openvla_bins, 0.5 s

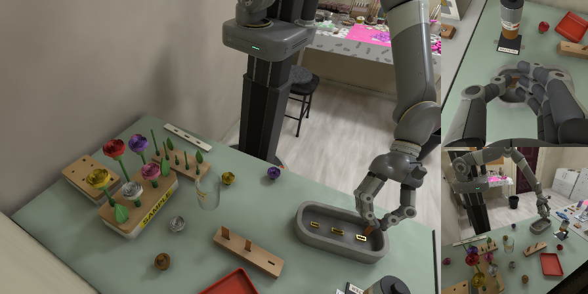R 403 185 613, -32 94 6, -91 -33 24, 11, tips 0 -17 175, 30 14 177, 0 17 178, -30 14 177. Camera 683, 0 -71 -70

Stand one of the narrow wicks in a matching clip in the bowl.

128 142 141 129 129 130 0 128 128 128 128 128 128 128 128 128 128 128 128
